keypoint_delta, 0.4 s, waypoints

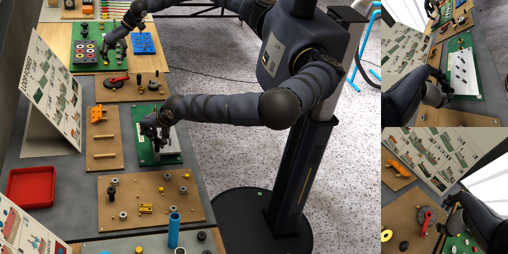R -246 778 1456, 0 100 0, -93 0 -36, 42, tips 15 18 124, 24 75 125, 6 75 125, -10 40 66, -21 39 60. L -42 810 988, 0 100 0, 63 0 -78, 30, tips 15 -24 124, 23 -69 125, 7 -69 125, -10 -40 66, -22 -40 59. Base. Camera 890, 5 60 80, 100 -8 0

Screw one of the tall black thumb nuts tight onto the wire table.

R500500500496500498504500502i500500500m500500500r500500499l500500500 L501500501519500518481500482t500500500m500500500r500500500l500500499 B500500500
